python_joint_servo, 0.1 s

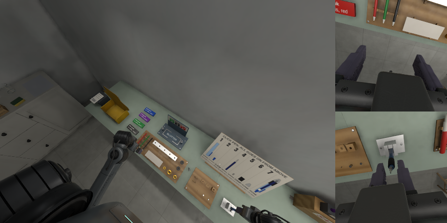R joints 12 70 -48 108 -62 -28 115, 296 -398 158, 0 1 -100, -7 -100 -1, 26. L joints -32 -4 10 132 15 -99 -25, 234 314 211, 0 0 -100, 0 -100 0, 94. Torso joints 693. Base. Camera 216 37 970, 42 28 -86, 55 -84 0
right.servo_j([0.218, 1.227, -0.840, 1.879, -1.078, -0.490, 2.001])
right.gripper.move(0.026)
left.servo_j([-0.566, -0.063, 0.176, 2.295, 0.264, -1.734, -0.443])
left.gripper.move(0.094)
torso.move(0.693)
base.move(0.000, 0.000, 0.000)

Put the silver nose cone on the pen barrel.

right.servo_j([0.251, 1.232, -0.824, 1.943, -1.162, -0.495, 2.061])
left.servo_j([-0.565, -0.062, 0.178, 2.296, 0.264, -1.735, -0.444])
